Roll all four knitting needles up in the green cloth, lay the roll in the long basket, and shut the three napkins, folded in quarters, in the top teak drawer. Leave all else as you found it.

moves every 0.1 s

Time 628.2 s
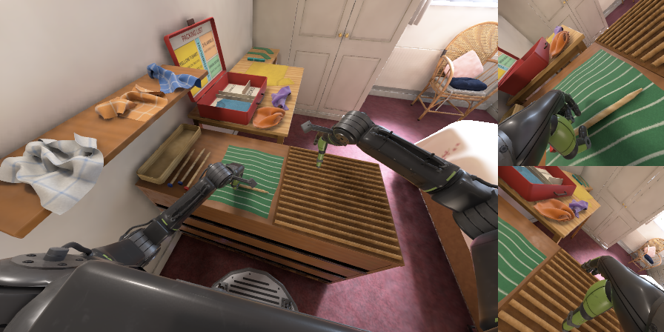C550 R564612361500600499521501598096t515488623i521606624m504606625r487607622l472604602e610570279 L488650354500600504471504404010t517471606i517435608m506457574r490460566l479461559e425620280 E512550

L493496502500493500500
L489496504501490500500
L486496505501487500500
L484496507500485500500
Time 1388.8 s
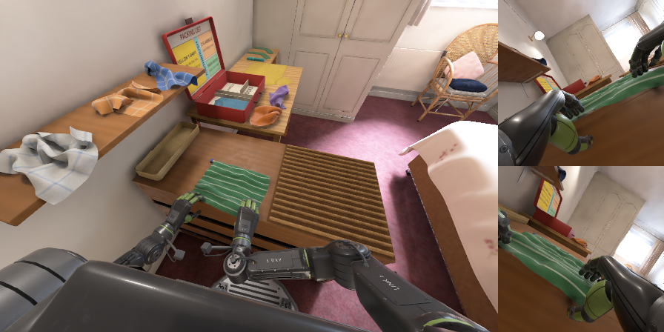C550 R494656321501577563525438575065t515507624i521587626m504587625r487587622l473586610e562616269 L449658328541566563479574436047t515484624i521422625m504422625r487422622l472420609e392605228 E512550

L499500495501500500500
hold
Rl500499500
Rl500499500 L501500500
hold
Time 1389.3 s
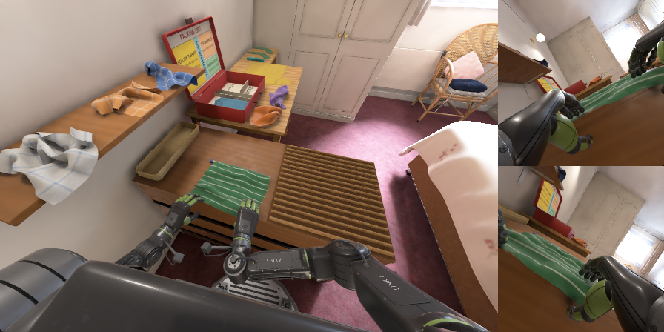C550 R494656321501577563525438575064t515507625i521587626m504586625r487587622l473589609e562616269 L448658327541566563479574436046t515484624i521423625m504423625r487422622l472420609e392605228 E512550

hold
hold
R501500500
hold
L501499500
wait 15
R501499499i500501500r500497500l500497500 L501496502499500500500t500501500i500499500m500499500l500499500
R500498498t500505500i500498500m500499500r500494500l500494500e500503496 L502494504r500499500
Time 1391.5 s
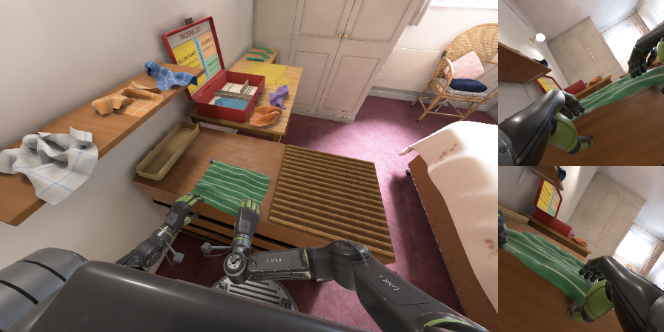C550 R494656321501577563525438575064t516507625i521587626m504586625r487587622l473588609e562616269 L449658327541566563479574436046t515484624i521423625m504423625r487422622l472420609e392605228 E512550

R500497498t499504500i500496500m500495500r500496500e500503495 L503494506498500501500
R500496498t499504500i500491500r500495500l500495500 L504494507497500501500t500502500i500498500m500499500r500498500l500499500
R500496498t500504500i500496500m500495500r500495500 L504496510497500501500m500499500
R500497497t500504500i500495500m500495500r500495500l500495500e500504495 L504499512497500501500t500502500i500498500m500498500r500498500l500498500
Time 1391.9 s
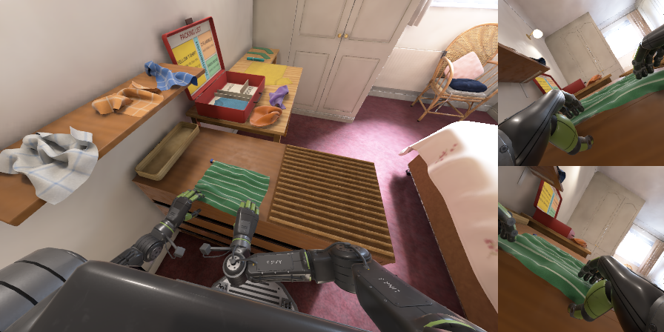C550 R494655320501577563525438575053t515512625i521580626m504581625r487580622l473581609e563617268 L450656330540569560478571433049t515486624i521421625m504421625r487420622l472419609e392605229 E512550

R500497497t500504500i500495500m500495500r500495500e500504494 L504500511497500501500
R500497497t500509500i500495500m500495500r500495500l500495500 L504500509497500501500
R499496497t500504500i500494500m500495500r500495500l500495500 L503502505
R499497496t500509500i500494500m500495500r500494500l500495500e499504494 L501503502
